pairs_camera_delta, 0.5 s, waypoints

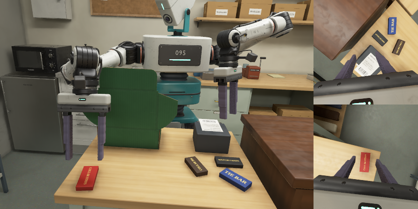R -195 137 586, -2 100 6, -100 -2 -3, 73. L 260 31 783, 6 98 20, -68 19 -71, 69. Base. Camera 417, 3 -95 -32

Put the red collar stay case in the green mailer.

R: position x=+0 y=+12 z=+4 rotation rx=+0.8 ry=-3.2 rz=-0.8 | L: position x=-38 y=+117 z=-154 rotation rx=-12.6 ry=+10.7 rz=-11.2 | base forward=+0 left=+0 turn_left=+0.0
